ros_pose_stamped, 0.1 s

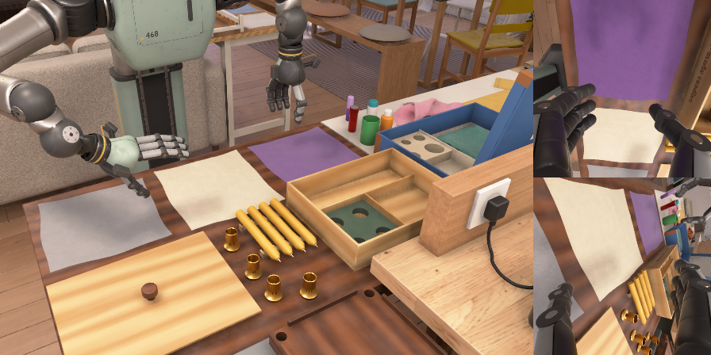R 517 -213 932, -2 80 -60, 28 58 76, 126, tips 0 -75 145, 23 74 147, 0 74 147, -23 74 147. L 460 173 955, 0 0 -100, 100 -6 0, 70, tips 0 45 145, 23 -42 147, 0 -42 147, -23 -42 147. Base. Camera 1393 -515 1505, -70 46 -55, 55 83 0
right_pose: {position: {x: 0.5168, y: -0.2129, z: 0.9318}, orientation: {x: -0.121, y: -0.886, z: -0.441, w: 0.073}}
right_gripper: {position: 0.1261}
right_thumb: {thumb_x: 0.0000, thumb_y: -0.0753, thumb_z: 0.1451}
right_index: {index_x: 0.0230, index_y: 0.0737, index_z: 0.1467}
right_middle: {middle_x: 0.0000, middle_y: 0.0737, middle_z: 0.1467}
right_ring: {ring_x: -0.0230, ring_y: 0.0736, ring_z: 0.1467}
left_pose: {position: {x: 0.4605, y: 0.1731, z: 0.9555}, orientation: {x: 0.726, y: 0.687, z: -0.001, w: 0.001}}
left_gripper: {position: 0.0700}
left_thumb: {thumb_x: 0.0000, thumb_y: 0.0452, thumb_z: 0.1453}
left_index: {index_x: 0.0230, index_y: -0.0425, index_z: 0.1468}
left_middle: {middle_x: 0.0000, middle_y: -0.0425, middle_z: 0.1468}
left_ring: {ring_x: -0.0230, ring_y: -0.0425, ring_z: 0.1468}
base: {forward: 0.0000, left: 0.0000, turn_left: 0.000}

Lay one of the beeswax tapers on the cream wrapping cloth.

right_pose: {position: {x: 0.5339, y: -0.1721, z: 0.9336}, orientation: {x: -0.091, y: -0.894, z: -0.430, w: 0.088}}
left_pose: {position: {x: 0.4605, y: 0.1735, z: 0.9555}, orientation: {x: 0.726, y: 0.687, z: -0.001, w: 0.002}}
left_thumb: {thumb_x: 0.0000, thumb_y: 0.0448, thumb_z: 0.1453}
left_index: {index_x: 0.0230, index_y: -0.0428, index_z: 0.1469}
left_middle: {middle_x: 0.0000, middle_y: -0.0428, middle_z: 0.1469}
left_ring: {ring_x: -0.0230, ring_y: -0.0428, ring_z: 0.1469}
